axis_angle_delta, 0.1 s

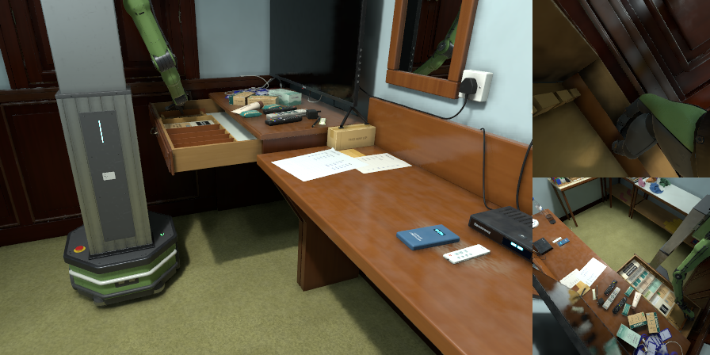R 467 -397 722, 50 -31 -81, 86 18 47, 13, tips 15 33 125, 24 60 125, 6 60 125, -10 40 66. Base. Camera -1727 -111 1226, 86 -32 -39, -35 -94 0

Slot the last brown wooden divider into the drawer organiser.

position: 0.0 0.1 -0.4; rotation: -0.88 0.47 0.08 0.9; gripper: 1.3; thumb: 0.0 0.0 0.0; index: 0.0 0.0 0.0; middle: 0.0 0.1 0.0; ring: 0.0 0.0 -0.1
base: 0.0 0.0 0.0
